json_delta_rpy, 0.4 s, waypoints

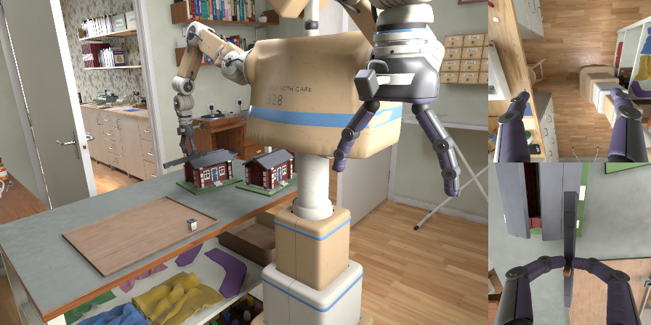R 23 -624 173, -1 -2 -100, 13 99 -2, 8, tips 0 -14 131, 0 11 130. L 409 390 418, 0 0 -100, 0 -100 0, 126, tips 0 75 146, 0 -74 147. Base. Camera 840 558 575, -67 -68 -30, -70 71 -5

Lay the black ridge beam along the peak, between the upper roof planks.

{"right": {"position": {"x": -72.8, "y": -18.0, "z": 11.7}, "rotation": {"roll": -6.9, "pitch": 0.8, "yaw": -1.1}, "grip": 0.00, "thumb": {"thumb_x": 0.0, "thumb_y": 11.0, "thumb_z": -8.0}, "index": {"index_x": 0.0, "index_y": -12.0, "index_z": -6.0}}, "left": {"position": {"x": 0.0, "y": 0.3, "z": 0.0}, "rotation": {"roll": 0.0, "pitch": -0.1, "yaw": 0.0}}, "base": {"forward": 0.6, "left": 0.0, "turn_left": 0.0}}
